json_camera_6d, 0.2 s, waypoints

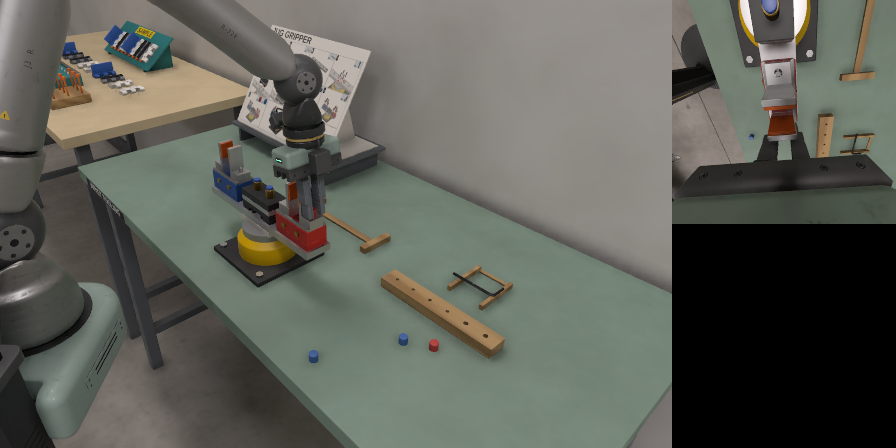R -39 -26 897, 9 89 44, 76 -35 55, 15. Base. Camera 1433, 0 -85 -53
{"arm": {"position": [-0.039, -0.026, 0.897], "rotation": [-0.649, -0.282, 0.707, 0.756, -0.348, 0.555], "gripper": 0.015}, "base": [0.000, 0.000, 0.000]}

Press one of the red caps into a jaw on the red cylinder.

{"arm": {"position": [-0.039, -0.021, 0.900], "rotation": [-0.649, -0.282, 0.707, 0.756, -0.349, 0.555], "gripper": 0.000}, "base": [0.000, 0.000, 0.000]}
